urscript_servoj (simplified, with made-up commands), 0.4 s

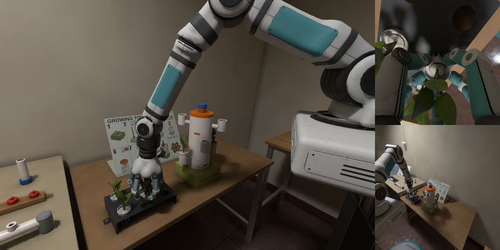R joints -19 56 97 7 23 -120, 576 187 828, 4 6 -100, -67 74 2, 38, tips 0 -27 146, 26 -9 146, 16 22 147, -16 23 146, -26 -9 146. Torso joints 792. Base. Camera 199 564 1254, 47 -83 -30, -86 -51 5
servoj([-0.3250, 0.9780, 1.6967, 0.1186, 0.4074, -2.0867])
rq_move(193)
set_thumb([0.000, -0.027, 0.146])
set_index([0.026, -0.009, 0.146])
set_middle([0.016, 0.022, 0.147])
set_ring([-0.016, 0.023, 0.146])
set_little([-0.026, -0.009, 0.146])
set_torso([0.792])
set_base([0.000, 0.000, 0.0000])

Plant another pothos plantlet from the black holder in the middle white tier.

servoj([-0.2991, 0.8137, 1.8370, 0.0959, 0.4363, -2.0032])
rq_move(218)
set_thumb([0.000, -0.019, 0.143])
set_index([0.015, -0.005, 0.141])
set_middle([0.008, 0.011, 0.141])
set_ring([-0.008, 0.012, 0.141])
set_little([-0.015, -0.004, 0.141])
